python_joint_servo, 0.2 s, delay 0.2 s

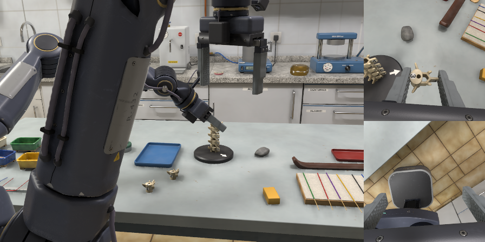R joints -28 16 -10 72 -16 98 17, 443 -183 365, 0 0 -100, 0 -100 0, 110. L joints 9 55 38 74 111 -29 22, 711 43 158, 64 -35 -68, -48 -88 0, 39. Torso joints 526. Camera -86 -553 506, 69 65 -32, 68 -74 -3
right.servo_j([-0.483, 0.285, -0.174, 1.258, -0.287, 1.708, 0.288])
right.gripper.move(0.110)
left.servo_j([0.166, 0.955, 0.669, 1.297, 1.941, -0.501, 0.387])
left.gripper.move(0.039)
torso.move(0.526)

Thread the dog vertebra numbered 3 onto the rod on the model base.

right.servo_j([-0.482, 0.285, -0.175, 1.260, -0.287, 1.706, 0.288])
left.servo_j([0.112, 0.853, 0.560, 1.210, 1.936, -0.622, 0.609])
left.gripper.move(0.029)
